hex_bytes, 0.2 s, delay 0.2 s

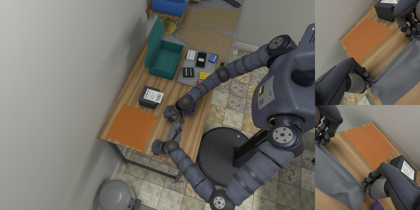R 73 1161 496, 20 98 -6, -97 21 10, 0, tips 14 41 124, 23 50 126, 5 50 126, -13 47 122, -27 49 109. L 14 1161 316, 20 98 -7, 84 -21 -49, 0, tips 15 -39 125, 22 -52 126, 5 -46 124, -12 -47 122, -28 -49 110. Base. Camera 1217, -1 89 46, 100 1 0

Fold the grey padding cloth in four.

7D48C285F84680F800FFF8008008008008008008008008008008008008008008007D173685F7C5817804FFF800800800800800800800800800800800800800800800800800800
